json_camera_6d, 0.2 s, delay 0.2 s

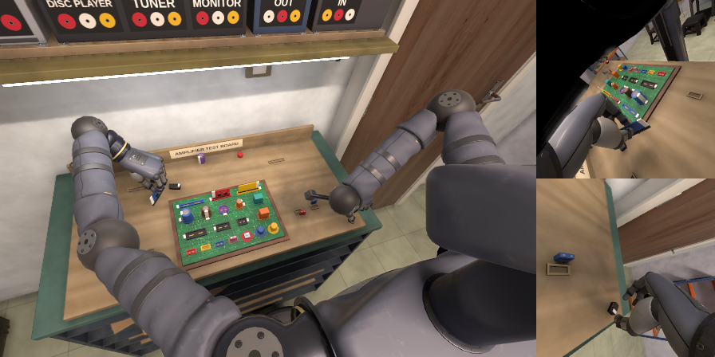R 276 114 821, 29 70 65, 44 -70 56, 18, tips 15 24 124, 15 70 126, 6 44 74, -10 40 66, -21 39 59. L -326 32 746, -2 62 78, -99 -10 6, 0, tips 15 -40 124, 17 -53 125, 6 -44 67, -10 -41 59, -21 -40 54. Camera 739, 11 -61 -78
{"right": {"position": [0.276, 0.114, 0.821], "rotation": [-0.850, -0.120, 0.513, 0.436, -0.705, 0.559], "gripper": 0.018, "thumb": [0.015, 0.024, 0.124], "index": [0.015, 0.070, 0.126], "middle": [0.006, 0.044, 0.074], "ring": [-0.010, 0.040, 0.066], "little": [-0.021, 0.039, 0.059]}, "left": {"position": [-0.326, 0.032, 0.746], "rotation": [-0.117, 0.775, -0.620, -0.993, -0.103, 0.058], "gripper": 0.000, "thumb": [0.015, -0.040, 0.124], "index": [0.017, -0.053, 0.125], "middle": [0.006, -0.044, 0.067], "ring": [-0.010, -0.041, 0.059], "little": [-0.021, -0.040, 0.054]}}

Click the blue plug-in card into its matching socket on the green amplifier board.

{"right": {"position": [0.276, 0.114, 0.821], "rotation": [-0.850, -0.120, 0.512, 0.436, -0.705, 0.559], "gripper": 0.018, "thumb": [0.015, 0.023, 0.124], "index": [0.015, 0.069, 0.126], "middle": [0.006, 0.044, 0.073], "ring": [-0.010, 0.040, 0.065], "little": [-0.022, 0.040, 0.059]}, "left": {"position": [-0.298, 0.034, 0.748], "rotation": [-0.408, 0.690, -0.598, -0.913, -0.330, 0.242], "gripper": 0.000, "thumb": [0.016, -0.045, 0.122], "index": [0.017, -0.049, 0.124], "middle": [0.006, -0.044, 0.067], "ring": [-0.010, -0.041, 0.059], "little": [-0.021, -0.040, 0.055]}}
